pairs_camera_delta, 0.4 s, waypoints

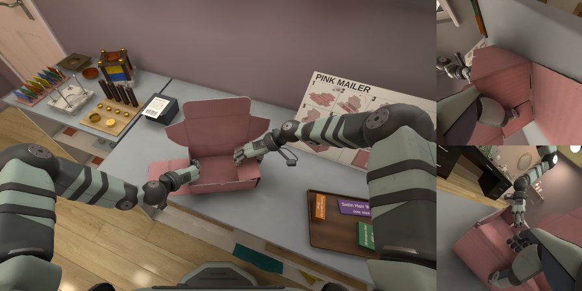R 104 66 744, -18 59 79, -98 -3 -20, 61, tips 13 2 104, 18 76 105, 3 76 105, -10 76 102. L -101 81 759, -7 -33 94, -100 9 -5, 0, tips 12 -34 104, 18 -43 106, 4 -44 105, -11 -43 102. Base. Head 0 54. Camera 709, 0 -58 -81

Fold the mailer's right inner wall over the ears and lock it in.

R: position x=+0 y=+0 z=+0 rotation rx=+0.0 ry=+0.1 rz=+0.0 grip=-2 thumb thumb_x=+0 thumb_y=+1 thumb_z=+0 index index_x=+0 index_y=+0 index_z=+0 middle middle_x=+0 middle_y=-1 middle_z=+0 ring ring_x=+0 ring_y=+0 ring_z=+0 | L: position x=+0 y=+4 z=+8 rotation rx=+1.5 ry=-0.2 rz=+0.1 thumb thumb_x=+2 thumb_y=-20 thumb_z=-9 index index_x=-1 index_y=+14 index_z=-6 middle middle_x=+0 middle_y=+5 middle_z=-3 ring ring_x=+1 ring_y=+3 ring_z=-1 | base forward=+0 left=+0 turn_left=+0.0
